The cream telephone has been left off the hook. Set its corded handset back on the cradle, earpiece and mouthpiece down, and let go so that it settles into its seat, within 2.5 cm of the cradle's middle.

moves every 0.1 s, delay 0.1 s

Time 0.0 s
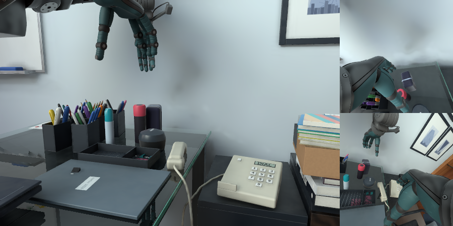C511 R475486393501599515575489565096t515488623i521606624m504606625r487607622e398494326 L483495476512599492518490402096t515512623i521394624m504394625r487393622e450417533

hold
B505500494
B517500479
B532500461
B542501449
B543503449
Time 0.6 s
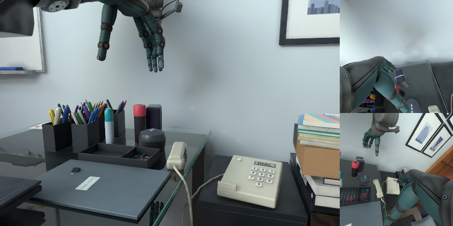C511 R480487382503599515580489559096t515488623i521606624m504606625r487607622e398494322 L494495464511599491510490401096t515512623i521394624m504394625r487393622e462417526

B534504460
B518503478
hold
hold
hold
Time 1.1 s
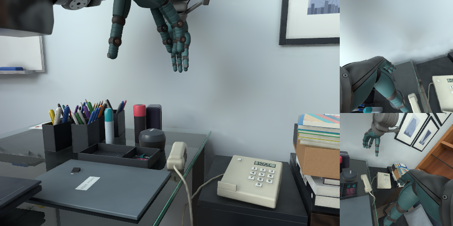C511 R488486368504599514586489551096t515488623i521606624m504606625r487607622e400494316 L510495449510599491500491400096t515512623i521394624m504394625r487393622e488417510

hold
hold
hold
L499502498500498501500t500499500i500501500m500501500r500501500
L498503495499494501500t500495501i500503501r500503500
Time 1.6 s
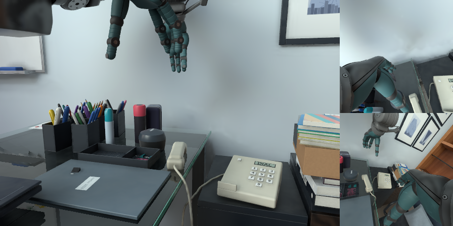C511 R487486368504599514585489551096t515488623i521606624m504606625r487607622e400494316 L509495449510599490501490400096t515512623i521394624m504394625r487393622e487417511

L498505494498488502500t500498501i500502501m500503500
L498507493498483503500t500498501i500503501m500504500r500504500
L497512491496476505500
L496517490495470505500t500496500i500503500m500505500r500504500
L496522490494466505500
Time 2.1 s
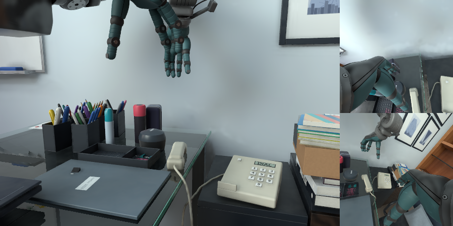C511 R488486368504599514586489551096t515488623i521606624m504606625r487607622e400494316 L508500445508599488532486406094t515508624i521401626m504398625r488398622e489419507

L495526489493465505500t500496500i500499499m500505500r500504500e503511498
L494531488491464504500i500497498r500503500e500518505
L494535489491464502500i500502498m500504500r500505500e497525512
L494539491491464501500m500503500
L495540491491465500500t500499500i500495499r500503500
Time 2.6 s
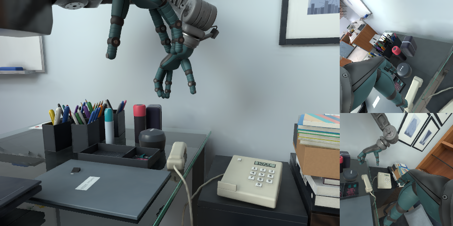C511 R488486368504599514586489551096t515488623i521606624m504606625r487607622e400494316 L506516439512597480583479447082t515503625i521407627m504405625r488405622e490428507

L496541492492471499500t500484501i500502501m500508500r500503500
L496539493494478499500t500496500i500502499m500504500r500504500
L497534495497487499500i500506499
L498527496t500502499i500502498
L499519498t500496500i500495500m500502500
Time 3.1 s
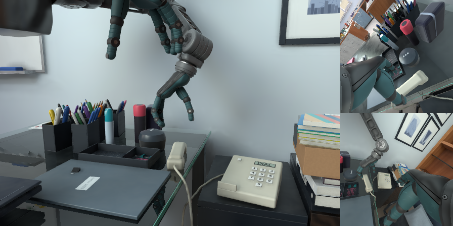C511 R488486368504599514586489551096t515488623i521606624m504606625r487607622e400494316 L504534435522595478596475487072t515497625i521409626m504411625r488409621e489437510

L500511499t500484500i500502501m500505500
L500505500t500498500i500501500m500501500
Lt500492500i500509500m500502500
L500500500t500508499i500502499m500497500
hold
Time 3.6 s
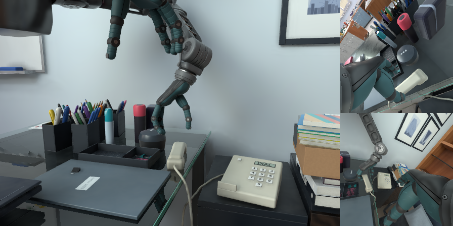C511 R488486368504599514586489551096t515488623i521606624m504606625r487607622e400494316 L504540434522595477596475487060t515488625i521412626m504413625r488410622e490439508

Lt500502499i500500499m500502500r500505500
L500504500t500498500i500502500
L501510499t500495500i500504500m500505500r500505500
L501517497t500496500i500504500m500504500r500504500e505504490
L502522496499501500500i500504500m500503500
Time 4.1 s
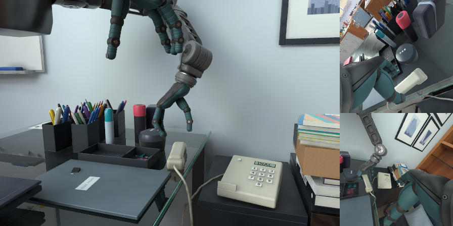C511 R488486368504599514586489551096t515488623i521606624m504606625r487607622e400494316 L504543434522595477596475487060t515490624i521415626m504416625r488415622e491440507

L503523496t500499500i501500500m500501500r500502500
L502522498t500494500i500503500m500502500
L501519498t499500500i500500499m499500500
L501515498t500495500i500503500m500502500
L501510498t500502500i500501500m500501500
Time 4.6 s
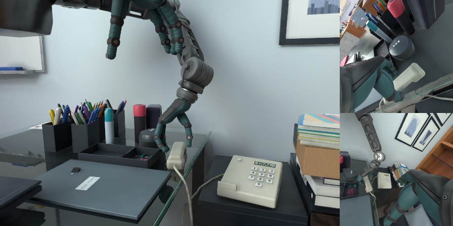C511 R488486368504599514586489551096t515488623i521606624m504606625r487607622e400494316 L505554432522595476596475486053t515486624i521418625m504418625r488418622e493444501

L500506499m501500500
Lm500499500
hold
Lt500495500i500505500m500505500r500505500
Lm500505500
Lt500495500i500505500m500505500r500505500
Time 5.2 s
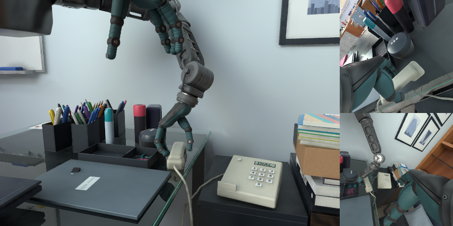C511 R488486368504599514586489551096t515488623i521606624m504606625r487607622e400494316 L505556432522595476596475486051t515487624i521420625m504420625r488419622e494446500

Lt500496500i500505500m500505500r500505500
Lt500496500i500505500m500505500r500505500
Li500505500m500505500r500505500
Lt500501500i500501500m500505500r500505500
Lm500505500r500505500
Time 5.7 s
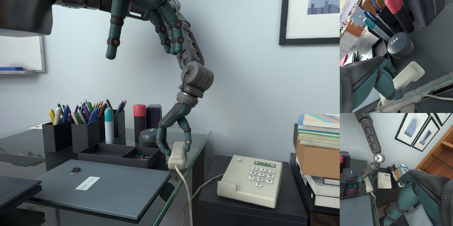C511 R488486368504599514586489551096t515488623i521606624m504606625r487607622e400494316 L505556432522595476596475486038t515481624i521427626m504428625r488428622e494446500

Lt500493499i500504499m500501499r500505500
Lt501479495i500512497m500503498
Lt502467490i500517495m500507497
Lt503466489i499519495m500509497r500505498
Li499520494m500510497r500506498
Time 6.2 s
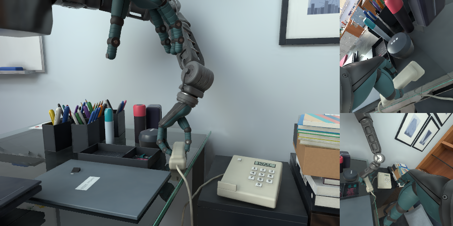C511 R488486368504599514586489551096t515488623i521606624m504606625r487607622e400494316 L505556432522595476596475486034t516479624i521429625m504430625r488433622e494446500

hold
Lt502468489
hold
hold
hold
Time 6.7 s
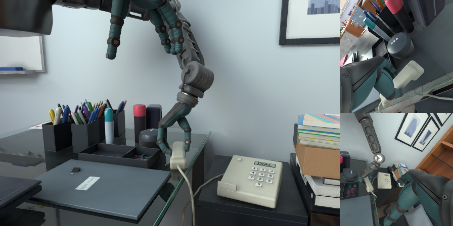C511 R488486368504599514586489551096t515488623i521606624m504606625r487607622e400494316 L505556432522595476596475486033t517478624i520429625m504431625r487434621e494446500

hold
L501497500t500468489
L502493501
L507484501
L514477502501501500500
L526475504502505500500
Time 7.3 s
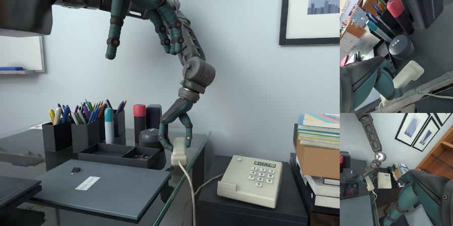C511 R488486368504599514586489551096t515488623i521606624m504606625r487607622e400494316 L507551432522595476596475486033t516478624i520429625m504431625r487434621e493445501

L536478505504509500500
L542487506505512499500
L545495505506513499500e510499472
L545504506506513499500e510504467
L544509506506512498500e508509466
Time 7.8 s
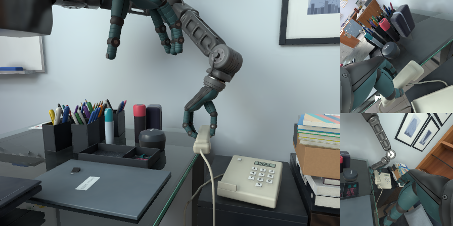C511 R488486368504599514586489551096t515488623i521606624m504606625r487607622e400494316 L527544436518597481591476466033t516478624i520429625m504431625r487434621e496442494

L541516507506512498500e506516464
L538520506506512498500e504519460
L531524504505511498500t499468489
L525525503504508497500
L517523504502505498500
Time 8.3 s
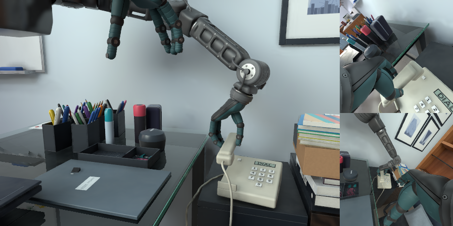C511 R488486368504599514586489551096t515488623i521606624m504606625r487607622e400494316 L546554439517598487582479446033t515478624i520429625m504431625r487433621e499450475

L510518503
L506512502
L503507500500500499500
L501503500
hold
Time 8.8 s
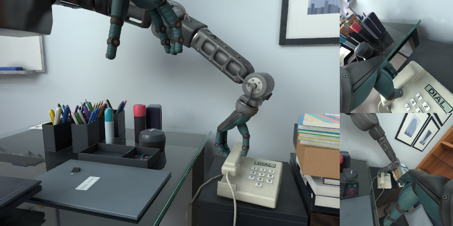C511 R488486368504599514586489551096t515488623i521606624m504606625r487607622e400494316 L550561440517598487580478444033t515478624i520429625m503430625r487433621e497459466

hold
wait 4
L500501499
L500503499
L500505499500499501500
L499505499500498501500
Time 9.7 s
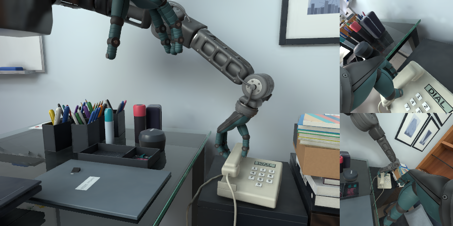C511 R488486368504599514586489551096t515488623i521606624m504606625r487607622e400494316 L550562440518598487580478444033t515478624i520429625m503430625r487433621e497460465

L499505498
L499505499500499500500
L499505499500499500500
L500504500
L500505500
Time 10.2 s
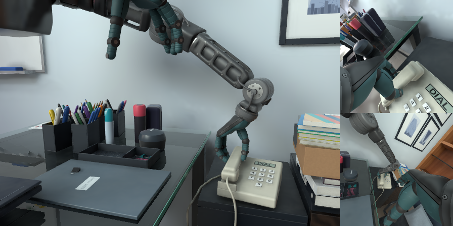C511 R488486368504599514586489551096t515488623i521606624m504606625r487607622e400494316 L550565439517598488581479446033t515478624i520429625m503430625r487433621e495463462

L500505500
L500505500
L501505500
L501505500
L500499500
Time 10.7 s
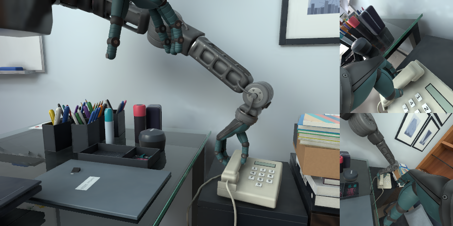C511 R488486368504599514586489551096t515488623i521606624m504606625r487607622e400494316 L550568439517598488581479446033t515478624i520429625m503430625r487433621e494466460

hold
L499500501
hold
hold
hold
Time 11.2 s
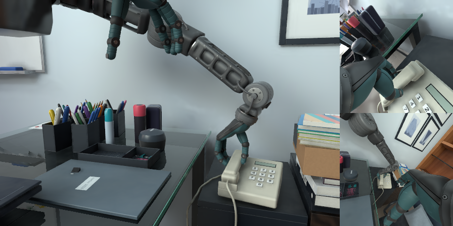C511 R488486368504599514586489551096t515488623i521606624m504606625r487607622e400494316 L550568439517598488581479446033t515478624i520429625m504431625r487433621e494466460

Lt500471491i500518495m501509497
Lt500487497i500508498m500504499r500502499
Lt500501500i500499500m500499500r500499500
Lt500502500i500497500m500497500r500497500
Lt500502500m500497500r500497500
hold
Lt500503500i500497500m500497500r500497500
Li500498500m500496500r500493500
Li500498500
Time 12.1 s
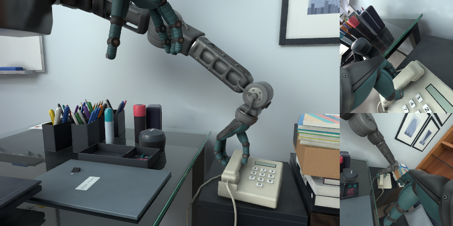C511 R488486368504599514586489551096t515488623i521606624m504606625r487607622e400494316 L550568439517598488581479446040t515482624i520426625m503427625r487430621e494466460

L500499500t500503500i501497500m500496500r500493500
L500498500t500501500r500497500
L500496500t500504500i500495500m501495500r500495500
L500493501t500502500i500498500m501498500r500498500
L498485502t500506500i500494500m500495500r500494500
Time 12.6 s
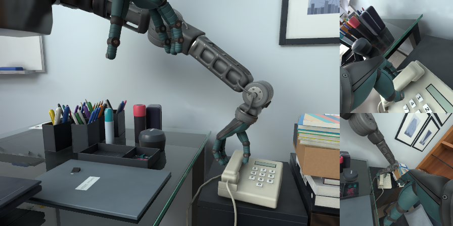C511 R488486368504599514586489551096t515488623i521606624m504606625r487607622e400494316 L549567439517598488581479446049t515485624i521422625m503421625r487421621e495465461

L496475502t500502500i500498500m500498500r501498500
L493466503500500501500t500506500i500494500m500494500r501494500
L490460504t500502500i500499500m500498500r500499500
L484458505t500506500i500494500m500494500r500494500
L480459506t500501500i500498500m500499500r500499500
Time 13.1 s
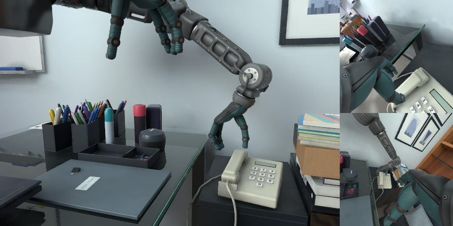C511 R488486368504599514586489551096t515488623i521606624m504606625r487607622e400494316 L547553440517598488581479446062t515492624i521415625m504414625r488414621e499451474

L477465507t500505500i500494500m500495500r500494500
L477470506t500504500m500496500r500496500
L481479505i500497500
L488487503
L493494501
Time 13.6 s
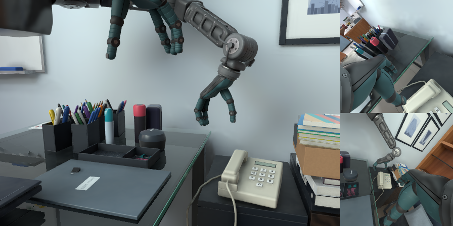C511 R488486368504599514586489551096t515488623i521606624m504606625r487607622e400494316 L536535444517598488581479446074t515497624i521408625m504408625r488408621e498437491

hold
hold
hold
hold
hold
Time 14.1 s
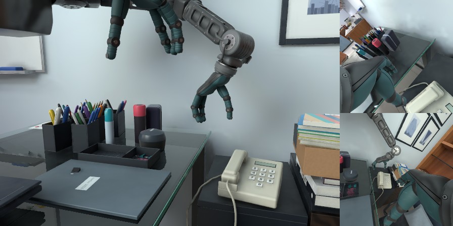C511 R488486368504599514586489551096t515488623i521606624m504606625r487607622e400494316 L534533444517598488581479446074t515498624i521408625m504408625r488408621e497437492

hold
hold
hold
hold
hold
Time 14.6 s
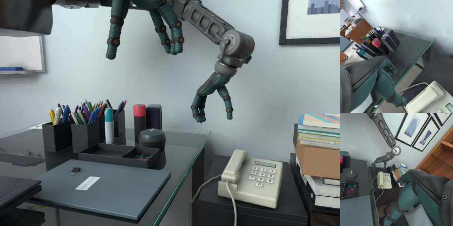C511 R488486368504599514586489551096t515488623i521606624m504606625r487607622e400494316 L534533444517598488581480446074t515498624i521408625m504408625r488408621e497437492

done
